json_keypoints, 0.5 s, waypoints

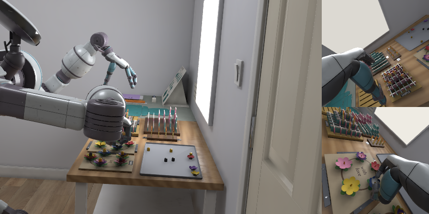R 557 209 30, 0 0 -100, 75 66 0, 10, tips 24 35 133, 26 77 135, 8 54 88. L 501 623 242, 0 0 -100, -100 0 0, 119, tips 21 14 152, 30 -130 154, 6 -130 154. Camera 742 -1548 538, -1 98 -18, 100 2 7
{"right": {"points": [557.3, 208.9, 149.8, 545.4, 199.4, 29.8, 568.2, 219.5, 29.8], "thumb": [24.3, 34.9, 132.8], "index": [26.3, 77.2, 135.3], "middle": [8.3, 54.1, 88.3]}, "left": {"points": [500.8, 622.8, 362.0, 431.3, 622.8, 242.1, 570.3, 622.7, 242.0], "thumb": [21.4, 13.5, 151.9], "index": [29.9, -129.6, 153.6], "middle": [5.8, -130.1, 154.5]}}

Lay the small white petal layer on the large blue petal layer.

{"right": {"points": [557.5, 209.1, 149.9, 543.8, 198.0, 29.9, 570.2, 221.2, 29.9], "thumb": [24.3, 31.0, 133.3], "index": [25.8, 82.6, 134.9], "middle": [8.3, 54.2, 89.2]}, "left": {"points": [501.0, 622.7, 362.0, 431.5, 622.7, 242.0, 570.5, 622.7, 241.9]}}
